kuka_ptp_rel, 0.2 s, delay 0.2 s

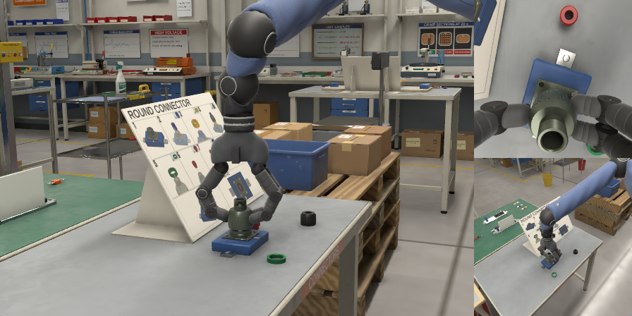R joints 117 14 -120 107 -61 19 -22, 704 34 901, -1 1 -100, -92 -39 0, 39, tips 0 -33 159, 15 27 160, -15 29 160. Torso joints 595. Camera 80 1022 1246, 53 -83 -19, -84 -54 -2

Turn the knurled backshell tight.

PTP_REL {A1 -1.45, A2 0.27, A3 2.01, A4 -0.51, A5 -2.65, A6 -0.69, A7 20.54}
GRIP(24.0)
